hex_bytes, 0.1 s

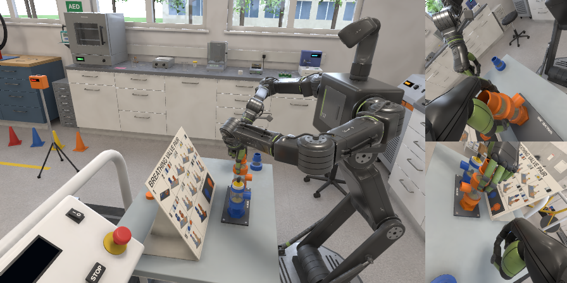R 137 583 1136, -1 100 0, -72 0 -70, 0, tips 17 42 104, 19 52 106, 7 45 62, -10 43 56, -22 42 50. L 121 551 946, 0 100 -1, -31 -1 -95, 50, tips 18 -14 124, 24 -80 125, 6 -78 125, -9 -40 60, -21 -39 55. Base. Camera 692, 1 43 90, 100 -3 0

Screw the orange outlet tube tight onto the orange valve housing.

7FA800803800800800FEB7F37BF8197F38408198008008008008008007FE8057F47FA7FA8007EB7FC8E1A1A800800800800800800800800800800800800800800800800800800
